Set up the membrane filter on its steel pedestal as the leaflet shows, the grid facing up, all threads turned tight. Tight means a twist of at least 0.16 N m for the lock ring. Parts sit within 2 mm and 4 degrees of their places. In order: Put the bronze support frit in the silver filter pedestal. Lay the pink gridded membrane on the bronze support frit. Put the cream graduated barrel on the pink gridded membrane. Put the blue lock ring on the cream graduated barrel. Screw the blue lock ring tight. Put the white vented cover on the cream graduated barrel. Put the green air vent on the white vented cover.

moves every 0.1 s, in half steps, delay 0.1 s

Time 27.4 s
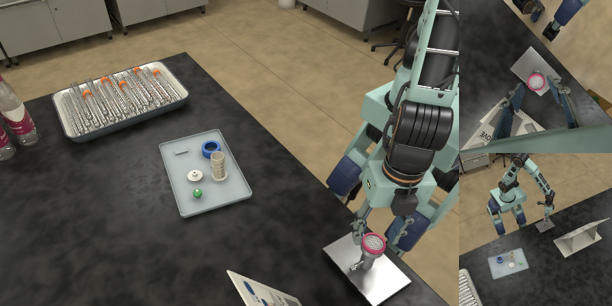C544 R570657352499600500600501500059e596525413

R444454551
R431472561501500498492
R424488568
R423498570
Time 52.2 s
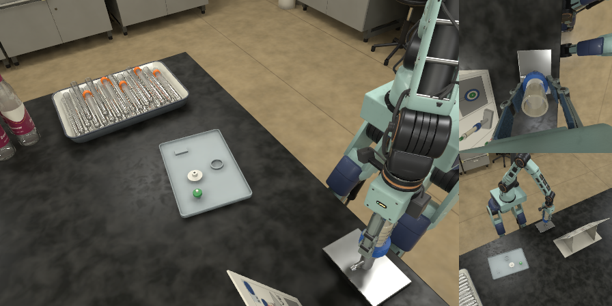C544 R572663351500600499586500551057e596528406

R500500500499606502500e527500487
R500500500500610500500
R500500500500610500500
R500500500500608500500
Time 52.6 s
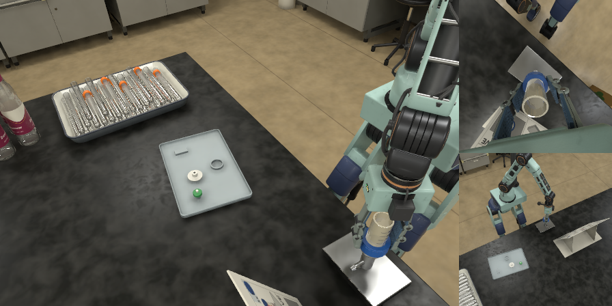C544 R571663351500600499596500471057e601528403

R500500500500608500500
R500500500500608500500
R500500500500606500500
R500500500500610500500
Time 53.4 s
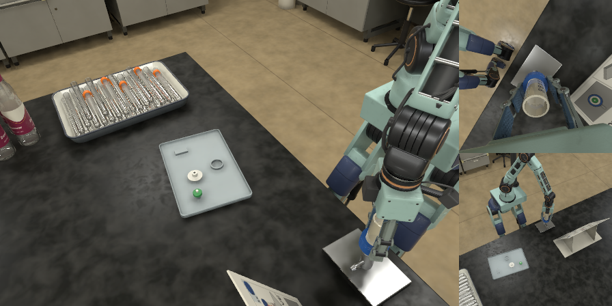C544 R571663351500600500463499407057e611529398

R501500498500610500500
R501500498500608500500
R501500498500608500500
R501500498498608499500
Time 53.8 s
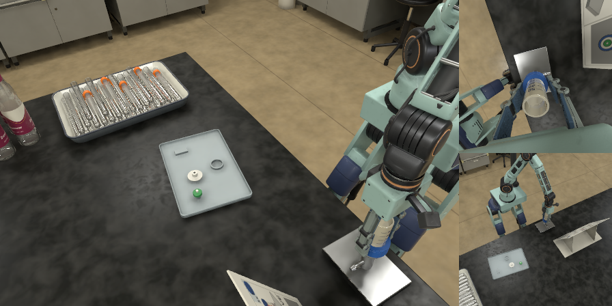C544 R571663351499600500407499465057e616531395

R501500498498606499500
R501500498500588500500
R500500497500564500500
R500500497500534500500
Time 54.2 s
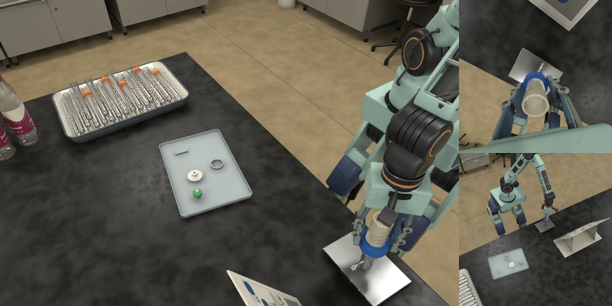C544 R571663351499600499407499536057e622533392

R500500497500510500500
hold
hold
R500500497498500499510
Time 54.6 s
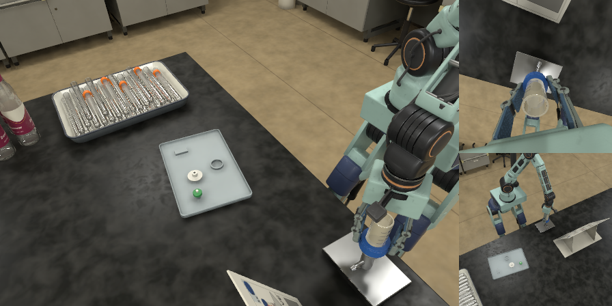C544 R571663351499600500411499545057e622533391

hold
R500500500
hold
R500500503500486500500
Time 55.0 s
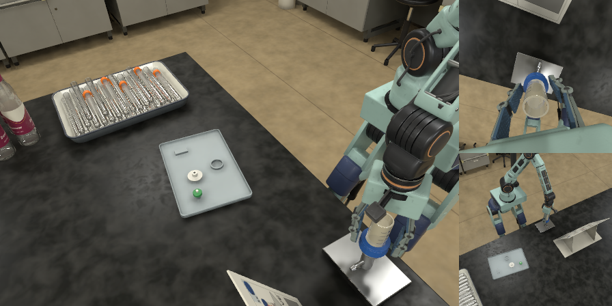C544 R571663351499600499411500545067e622533392

R499500502500462500500
R499500502502434501500
R500500500502410501500
R500500500500398500500
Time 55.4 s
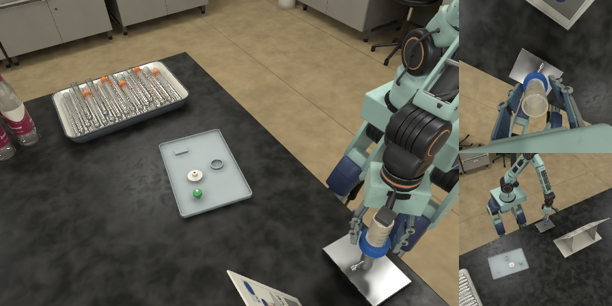C544 R571663351499600500400499510067e618531394

R497500500500394500500
R500500500500394500500e478494514
R501500498500394500500
R500500500500394500500
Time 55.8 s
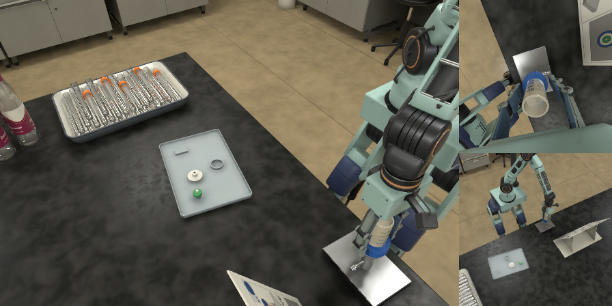C544 R571663351499600500425499434067e612530397

R497500500500396500500
R500500500500394500500
R501500498500394500500
R500500500500394500500
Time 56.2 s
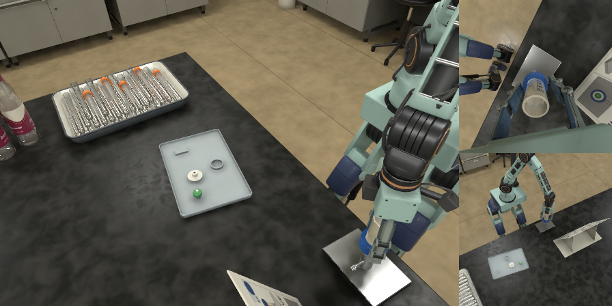C544 R571663351499600500496500400067e607529400

R500498500500394500500
R500498500500394500500
R500500500500396500500
R501502498500394500500
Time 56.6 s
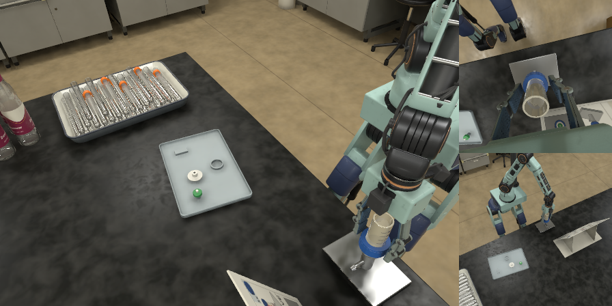C544 R571663351499600499570500429067e602528403

R501500498500394500500
R500500500500392500500
R500500500500392500500
R502500501500392500500
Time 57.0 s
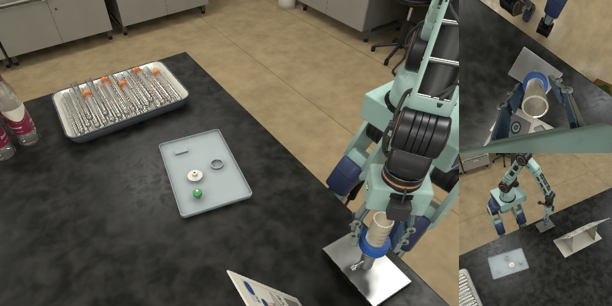C544 R571663351499600499600501502067e598528405

R502500501500394500500e488500506
R500500500500406500500
R500500500500426500500
R499494502502452501500
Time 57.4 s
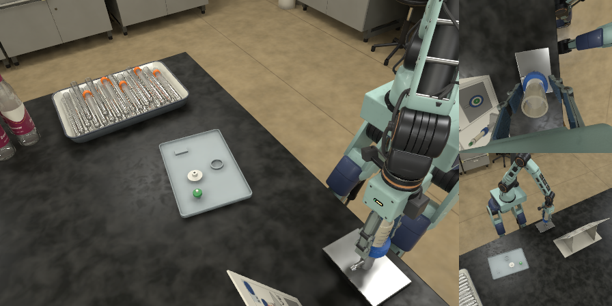C544 R572663351500600499571501570067e595528407

R502480501500480500500
R501472498
R499474502500500500500
R500482500
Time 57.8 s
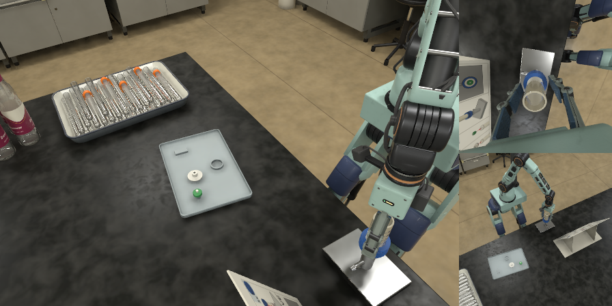C544 R572659351500600499560501580067e596526410

hold
hold
hold
R500500500500500500472
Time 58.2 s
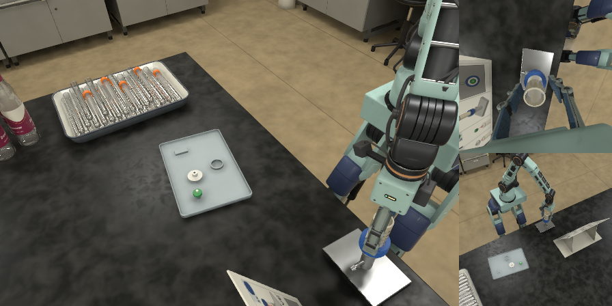C544 R572657351500600499559501580067e597526410

hold
hold
hold
hold
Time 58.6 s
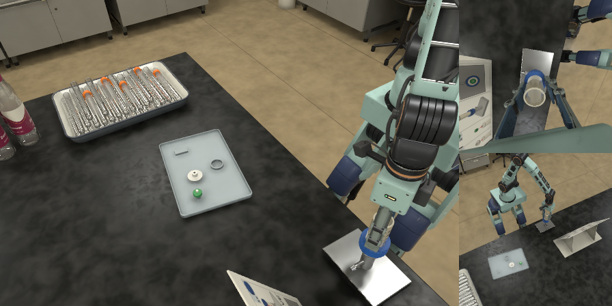C544 R572657351500600499559501580039e597526410

hold
R500500500500500500528
hold
hold
hold
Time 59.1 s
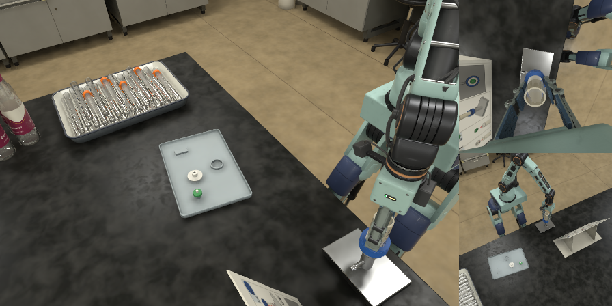C544 R572657351500600499559501580054e597526410

hold
hold
R500510500
R498524499
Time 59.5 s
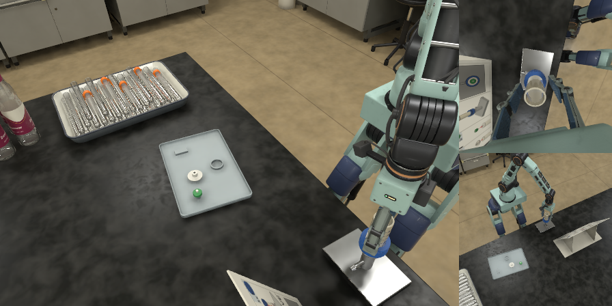C544 R572657351500600499559501580067e596526410

R498530499
R500524500
R502514501500488500500
R500506500500464500500
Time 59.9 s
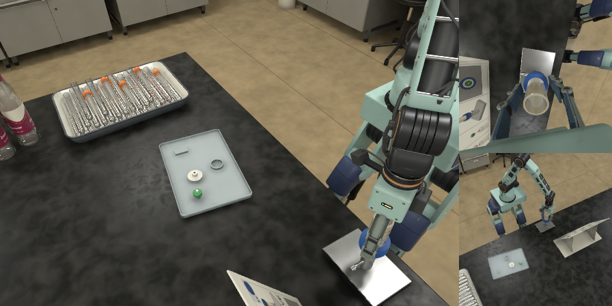C544 R572663351500600499558501581067e594528407

R500502500500440500500
R500500500500426500500
R499500502500418500500
R499500502499416502500
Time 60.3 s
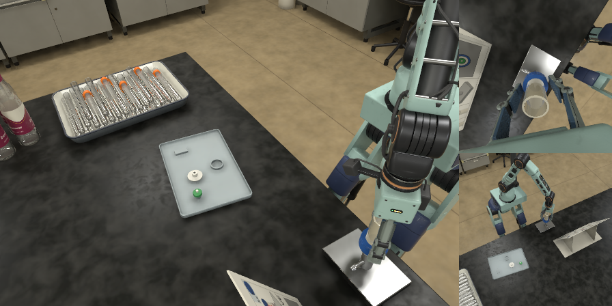C544 R572663351500600500514500599067e590529408

R500500500500418500500
R501500498500416500500
R500500500500416500500
R500500503500416500500
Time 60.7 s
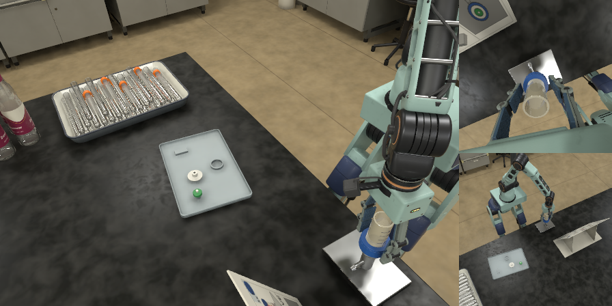C544 R572664351500600499452501588067e586529410

R500500500500422500500
R500500500500432500500
R500500500500452500500
R500500500500478500500
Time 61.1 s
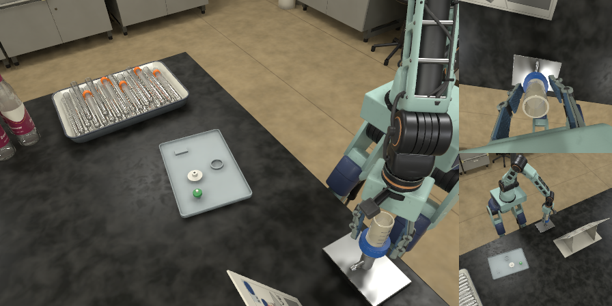C544 R572663351500600499413500549067e583530412

hold
hold
R500500500500502500480
hold
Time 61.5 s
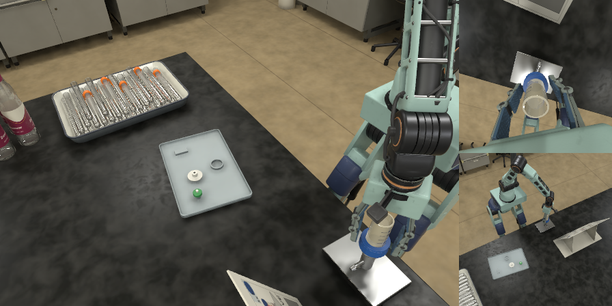C544 R571663351500600499410500544067e583530412

hold
hold
hold
hold
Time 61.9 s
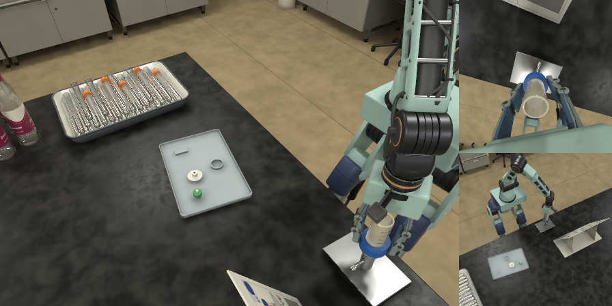C544 R571663351500600499411500545057e583530412

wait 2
R500500500500524500500
R500500500500554500500
R500500500500580500500
R500500500500600500500
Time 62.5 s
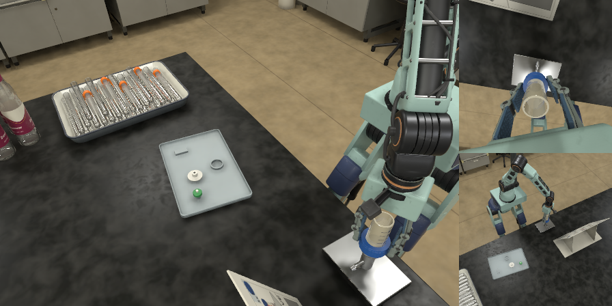C544 R571663351500600499427500568057e585530411

R500500500500606500500e530494485
R501500498498606499500
R501500498498608499500
R501500498500608500500
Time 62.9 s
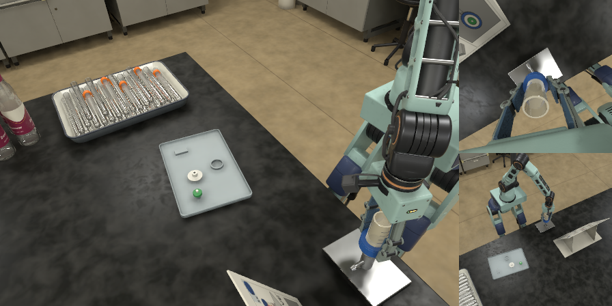C544 R571663351500600500499500600057e591529408

R501500498499608502500
R501500498499608502500
R501500498498610499500
R501500498498608499500
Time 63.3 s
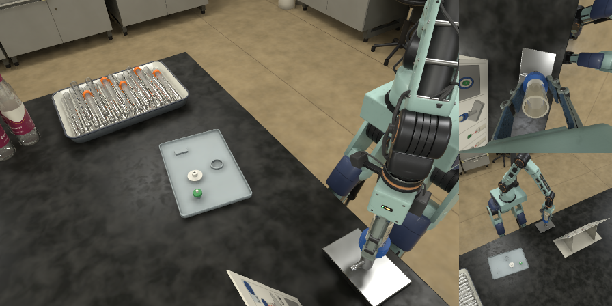C544 R571664351500600500573500568057e595528406

R501500498499608502500
R501500498500608500500
R501500498500610500500
R500500497500608500500
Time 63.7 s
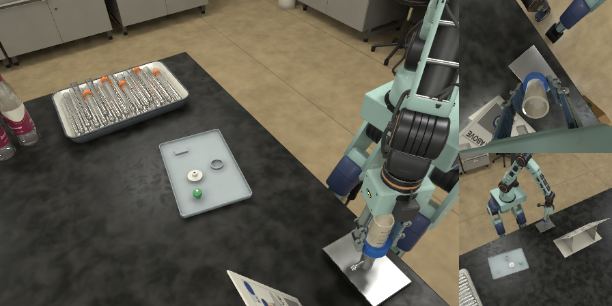C544 R571664351500600500600500493057e599528404

R498500499500610500500e527500487
R500500500500610500500
R500500500500610500500
R500500500500610500500
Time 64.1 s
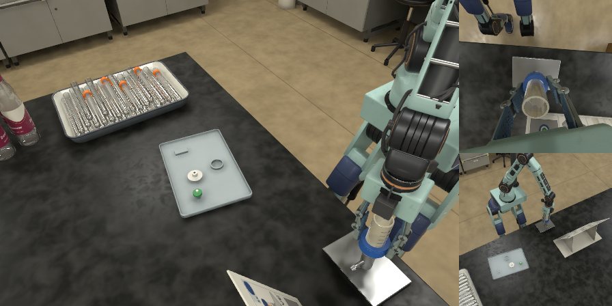C544 R571664351500600500561500421057e605529401

R500500500500608500500
R500500500500610500500
R500500500500608500500
R500500500500610500500
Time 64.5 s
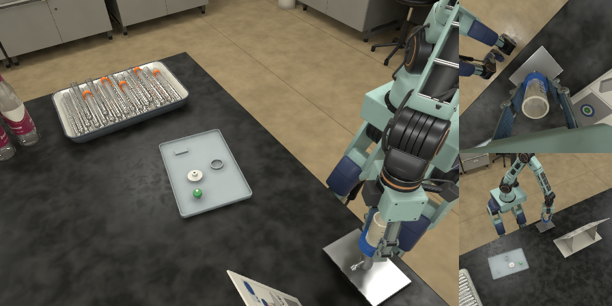C544 R571664351500600500483500401057e609529399

R500500500500610500500
R500500500500606500500
R500500500500608500500e533508482
R500500500500610500500
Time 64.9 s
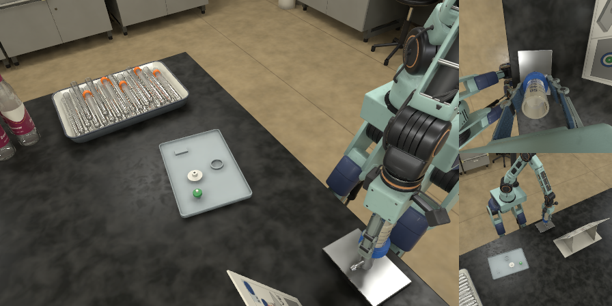C544 R571664351500600499415499447057e615531395

R500500500500608500500
R500500500501604498500
R500500500501586498500
R500500500500564500500
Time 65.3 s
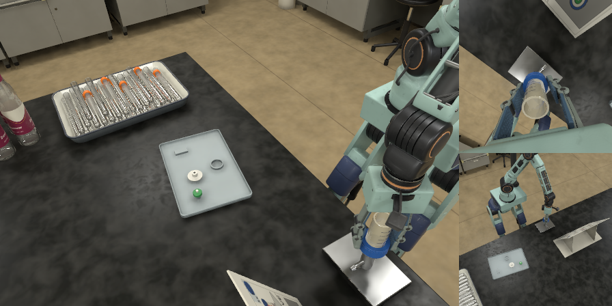C544 R571664351499600500403499524057e621533391

R500500500498534499500
hold
hold
R500500500500500500510
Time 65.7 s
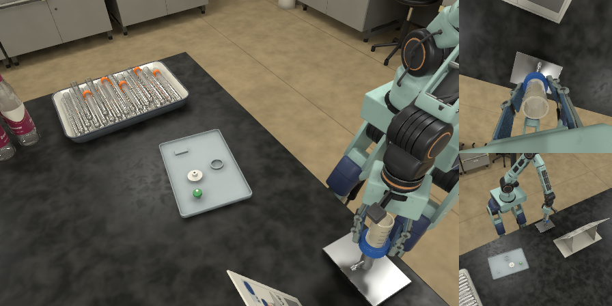C544 R571664351499600499410499545057e623533391

hold
hold
hold
R500500500498496499500
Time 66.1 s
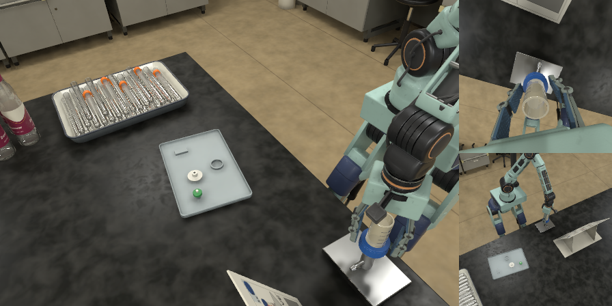C544 R571664351499600499411499545067e623533391

R500500500500476500500
R500500500500450500500
R500500500500420500500
R498500499500402500500
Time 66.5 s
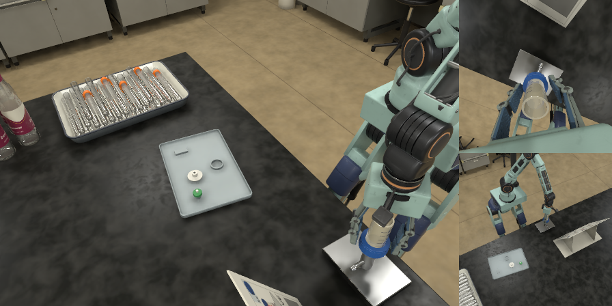C544 R571664351499600499402500518067e619532393

R498500499500396500500
R500498500500392500500
R500498500500394500500
R500500500500392500500
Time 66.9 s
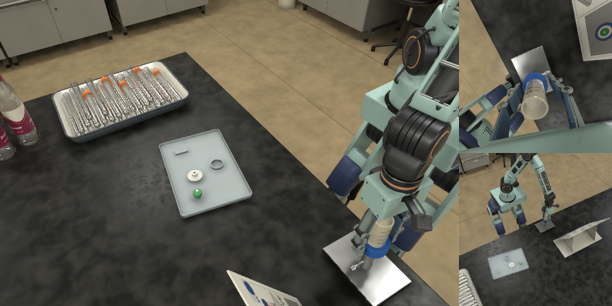C544 R571664351500600499419499442067e613530396

R500500500500392500500
R500500500500394500500
R500500500499396502500
R500500500500394500500
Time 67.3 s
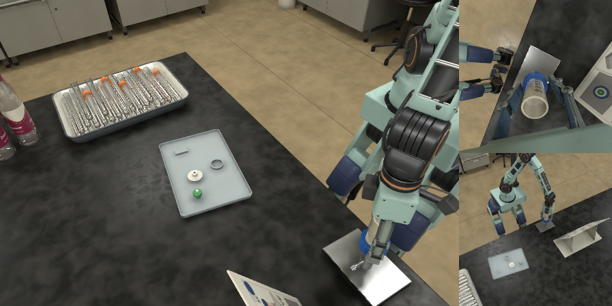C544 R571664351499600500488499401067e607529400

R500500500500394500500
R498500499500392500500
R500500500500392500500
R500500500500394500500e487498508
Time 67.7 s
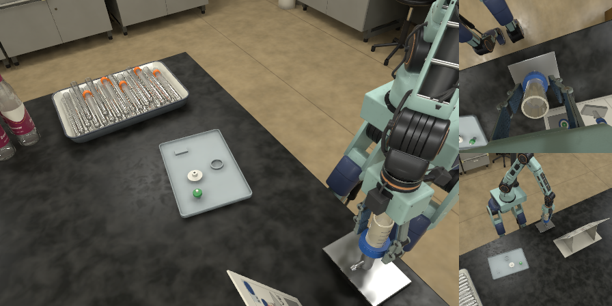C544 R571664351500600499564500423067e602528402

R500500500500392500500
R503500500500392500500
R500500500500394500500
R500500500500394500500
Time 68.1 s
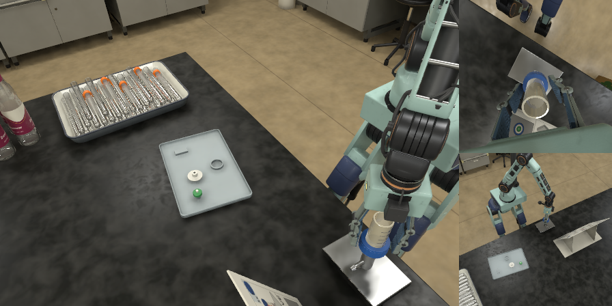C544 R571664351500600499600500495067e598528404

R500500500500392500500
R502500501500392500500
R502500501499390502500
R500500500499390502500
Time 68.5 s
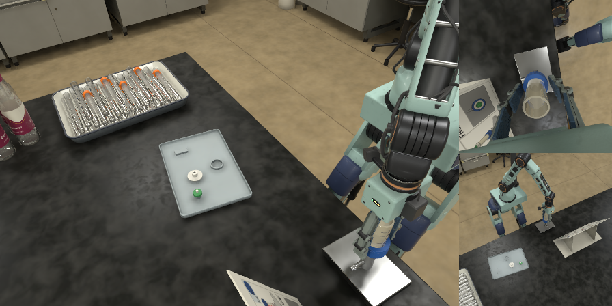C544 R572664351500600499571501570067e594528407

R499500502502394501500
R499500502502394501500
R500500500500394500500
R502500501500392500500
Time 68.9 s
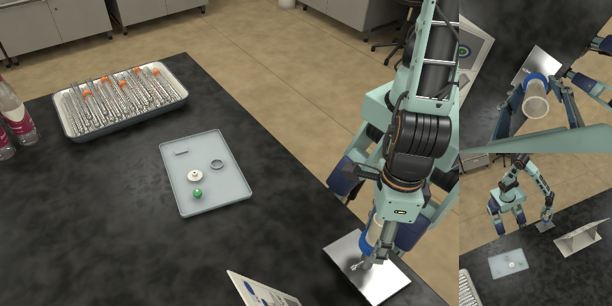C544 R571664351499600499497501600067e589529409

R500500500500390500500
R500500500500396500500e481504509
R500500500500414500500
R502500501500434500500
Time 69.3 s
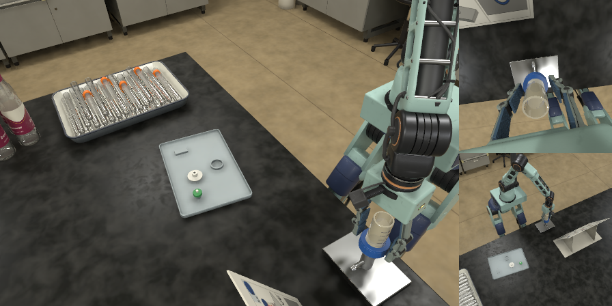C544 R571664351499600499426500568067e584530411

R500502500500466500500
R500502500
hold
R500498500500500500480
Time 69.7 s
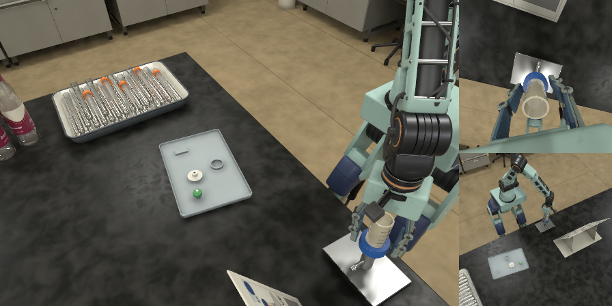C544 R572664351499600499413500549067e583530412

hold
R500500500
hold
hold
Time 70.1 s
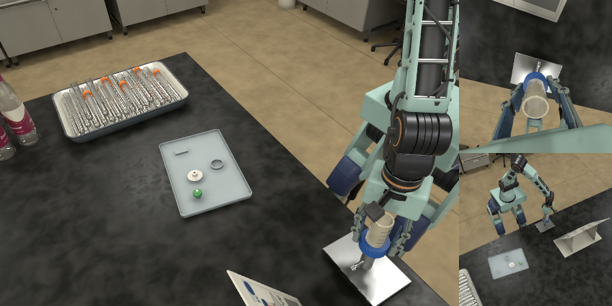C544 R571664351499600499413500549057e583530412

hold
R500502500500526500500
R500502500500554500500
R500502500500578500500
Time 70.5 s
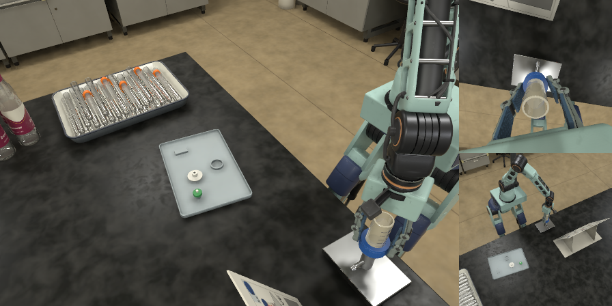C544 R571664351499600499424500566057e585530411

R500502500500596500500
R500502500498606499500
R500502500498608499500
R500502500498606499500
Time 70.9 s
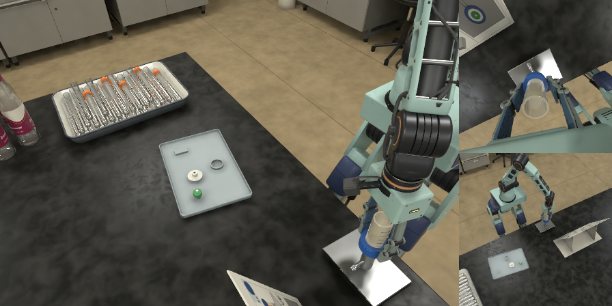C544 R571664351499600500491500600057e589529409

R501500498498604499500
R501500498498604499500
R501500498500604500500
R500500497500606500500
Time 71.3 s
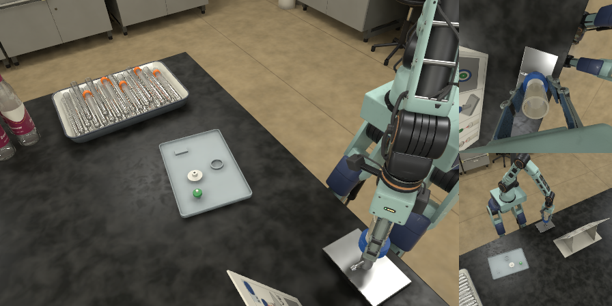C544 R571664351500600500565500576057e594528406

R498500499499604502500
R498500499499604502500
R500500497500606500500e527500487
R500500497500602500500
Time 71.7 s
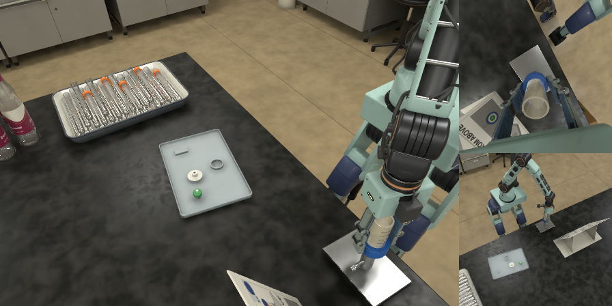C544 R571664351500600500600500506057e598528404

R500500497499604502500
R498500499499604502500
R498500499500606500500
R498500499500604500500
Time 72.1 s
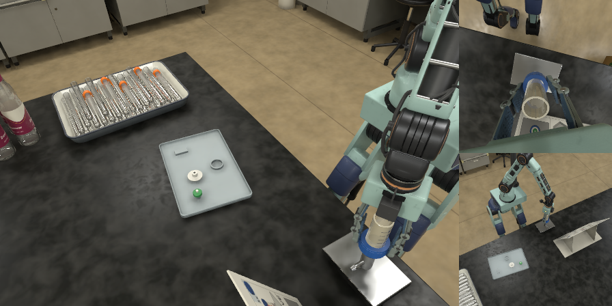C544 R571664351500600500574500433057e603529402

R498500499499604502500
R498500499499606502500
R498500499500604500500
R498500499500604500500
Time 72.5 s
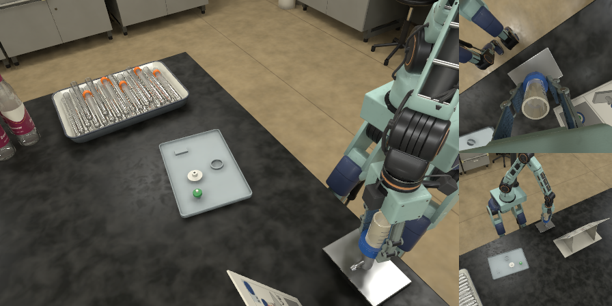C544 R571664351500600500504500400057e607529399

R498500499500606500500e527504483
R498500499500602500500
R498500499500602500500
R498500499500602500500
